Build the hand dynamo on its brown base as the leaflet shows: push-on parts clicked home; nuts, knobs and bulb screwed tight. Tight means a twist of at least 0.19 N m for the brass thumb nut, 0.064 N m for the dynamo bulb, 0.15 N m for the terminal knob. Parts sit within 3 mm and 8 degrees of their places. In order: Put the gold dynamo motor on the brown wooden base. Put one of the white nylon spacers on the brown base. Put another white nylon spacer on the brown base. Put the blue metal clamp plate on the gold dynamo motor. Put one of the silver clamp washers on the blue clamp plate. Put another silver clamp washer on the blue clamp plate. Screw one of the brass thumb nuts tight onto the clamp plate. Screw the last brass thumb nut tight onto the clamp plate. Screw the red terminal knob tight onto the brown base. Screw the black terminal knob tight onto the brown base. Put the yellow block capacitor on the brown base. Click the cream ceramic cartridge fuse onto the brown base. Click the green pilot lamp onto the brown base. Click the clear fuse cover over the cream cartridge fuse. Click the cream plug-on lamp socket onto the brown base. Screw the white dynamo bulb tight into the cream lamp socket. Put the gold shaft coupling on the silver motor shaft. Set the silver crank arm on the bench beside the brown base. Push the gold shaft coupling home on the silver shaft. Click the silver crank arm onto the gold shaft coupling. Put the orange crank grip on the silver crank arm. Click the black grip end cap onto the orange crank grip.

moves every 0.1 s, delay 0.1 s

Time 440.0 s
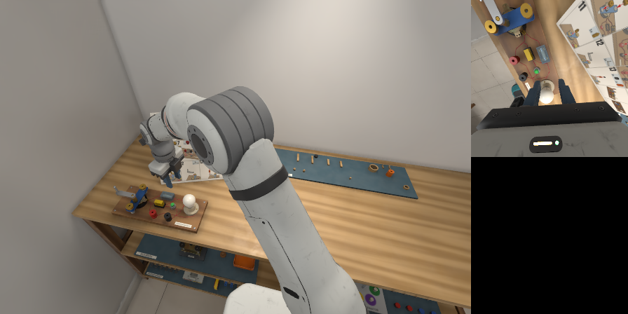C545 R447649369501600502548498588036e497544308

R560501508500510500500
R560501509501510500500
R559501509501510500500
R559501509500511499500
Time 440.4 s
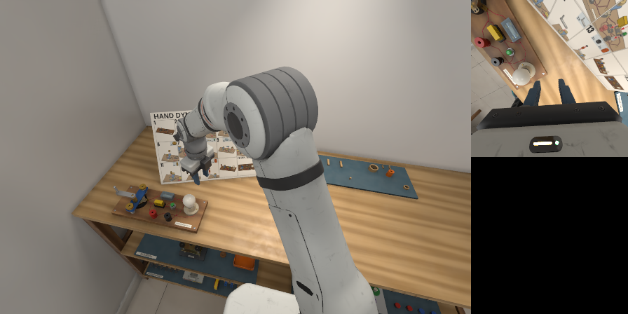C545 R472650373500600502560498580036e509538307

R559502508500511499500
R560502508500510499500
R559502508501510500500
R559502509501511500500
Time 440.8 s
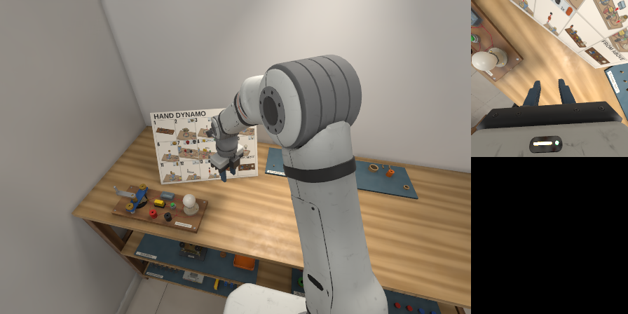C545 R496650376501600502571498570036e520534308

R559503509501511500500
R560503509500510500500
R560502509501510500500
R559502509501510499500
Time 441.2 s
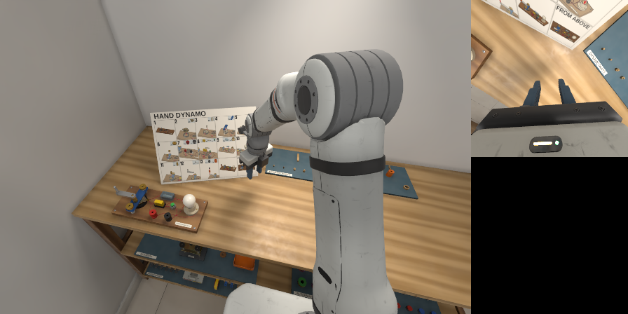C545 R520652380500600503581498559036e531532309

R559503508501511499500
R559503509500511500500
R560503509500511500500
R559503509500510500500
